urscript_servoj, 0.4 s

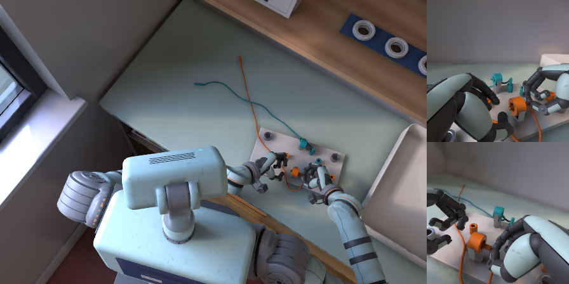R joints -20 63 5 133 74 -41 54, 355 -279 45, 5 61 -79, 100 -7 1, 0, tips 15 34 91, 17 43 92, 5 37 63. L joints 35 -1 -63 106 8 -74 115, 352 -222 58, 2 -76 -65, -100 5 -9, 8, tips 15 -25 90, 15 -54 92, 5 -37 62. Torso joints 200. Base. Camera -49 -103 1342, 32 8 -95, 27 -96 1
servoj([-0.3523, 1.1059, 0.0815, 2.3216, 1.2846, -0.7160, 0.9394]) # right
rq_move(255) # right
set_thumb([0.015, 0.034, 0.091]) # right
set_index([0.017, 0.043, 0.092]) # right
set_middle([0.005, 0.037, 0.063]) # right
servoj([0.6105, -0.0188, -1.0909, 1.8486, 0.1471, -1.2945, 2.0097]) # left
rq_move(230) # left
set_thumb([0.015, -0.025, 0.090]) # left
set_index([0.015, -0.054, 0.092]) # left
set_middle([0.005, -0.037, 0.062]) # left
set_torso([0.200])
set_base([0.000, 0.000, 0.0000])

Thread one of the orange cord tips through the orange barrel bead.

servoj([-0.3209, 1.0795, 0.0548, 2.3450, 1.2317, -0.7576, 1.0022]) # right
set_thumb([0.016, 0.039, 0.088]) # right
set_index([0.017, 0.037, 0.088]) # right
set_middle([0.005, 0.037, 0.060]) # right
set_thumb([0.014, -0.025, 0.090]) # left
set_index([0.015, -0.053, 0.092]) # left
set_base([0.000, 0.000, -0.0001])
